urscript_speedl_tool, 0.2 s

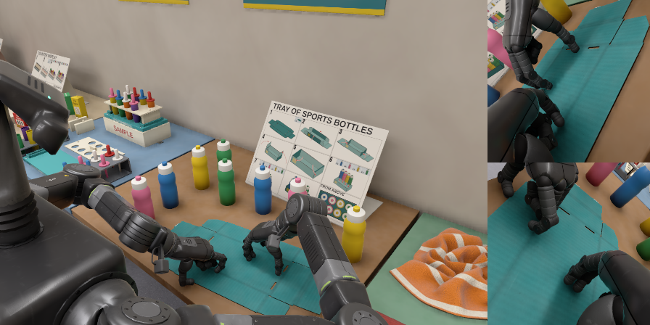R 22 682 724, -1 100 1, -80 -1 61, 72, tips 20 0 124, 23 88 125, 6 86 124, -10 42 57, -22 41 52. L -125 696 687, 11 99 5, -91 12 -39, 35, tips 16 -13 109, 15 -81 110, 6 -44 74, -10 -40 66, -21 -39 60. Base. Camera 699, -2 48 88, 100 4 0

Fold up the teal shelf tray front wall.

speedl(in_tool([0.000, 0.000, 0.000, 0.00, 0.00, 0.00]), a=5) # right
rq_move(104) # right
set_thumb([0.000, 0.000, 0.000]) # right
set_index([0.000, 0.000, 0.000]) # right
set_middle([0.000, 0.000, 0.000]) # right
set_ring([0.000, 0.000, 0.000]) # right
set_little([0.000, 0.000, 0.000]) # right
speedl(in_tool([-0.003, -0.012, -0.029, 0.21, 0.00, 0.01]), a=5) # left
rq_move(165) # left
set_thumb([0.000, 0.000, 0.000]) # left
set_index([0.000, 0.000, 0.000]) # left
set_middle([0.000, 0.000, 0.000]) # left
set_ring([0.000, 0.000, 0.000]) # left
set_little([0.000, 0.000, 0.000]) # left
set_base([0.000, 0.000, 0.00])
